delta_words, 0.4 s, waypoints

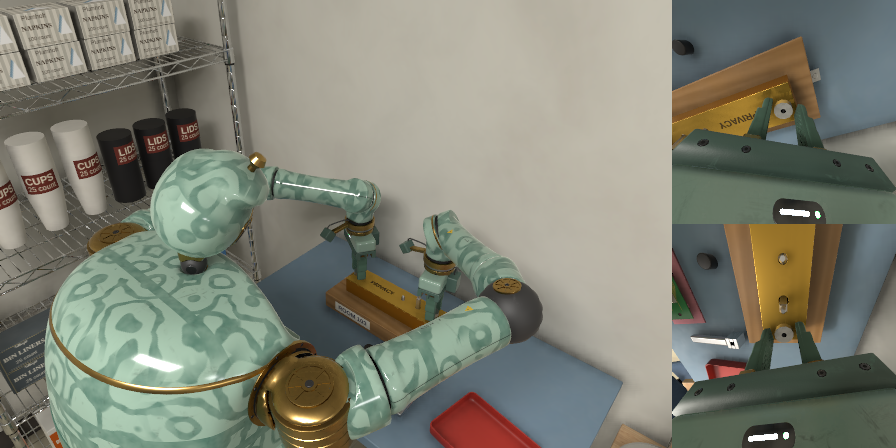R 208 763 811, 0 100 -1, 50 1 86, 32. L 48 763 957, 0 100 0, -25 0 97, 32. Base. Camera 1714, -1 55 84, 100 1 0

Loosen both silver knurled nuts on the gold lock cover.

R down 1 cw 53 tipright 1 L right 1 down 1 cw 53 B500500500
